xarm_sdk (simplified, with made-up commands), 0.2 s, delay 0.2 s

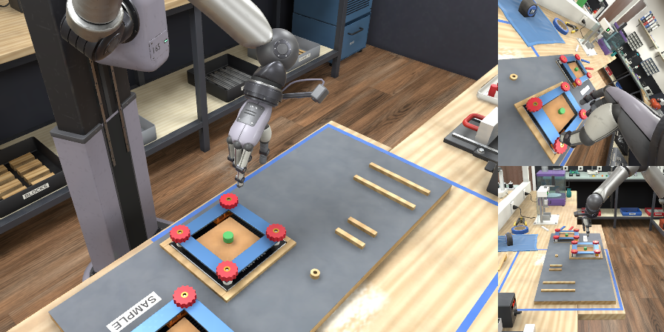R 475 -328 161, 0 0 -100, -22 -98 0, 40, tips 12 3 104, 13 76 105, 6 37 62, -9 33 55. Camera 690 -921 660, -28 74 -61, 94 35 0
arm.set_servo_cartesian([474.6, -327.5, 160.8, 179.9, -0.3, -12.6])
arm.set_gripper_position(427)
arm.move_thumb(12.1, 3.1, 104.2)
arm.move_index(12.7, 75.8, 105.2)
arm.move_middle(5.5, 36.6, 62.0)
arm.move_ring(-8.6, 33.5, 55.1)

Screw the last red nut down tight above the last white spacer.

arm.set_servo_cartesian([473.2, -327.0, 160.3, 179.9, 0.0, -12.7])
arm.set_gripper_position(430)
arm.move_thumb(12.2, 2.8, 104.2)
arm.move_middle(5.5, 36.6, 62.1)
arm.move_ring(-8.6, 33.5, 55.2)
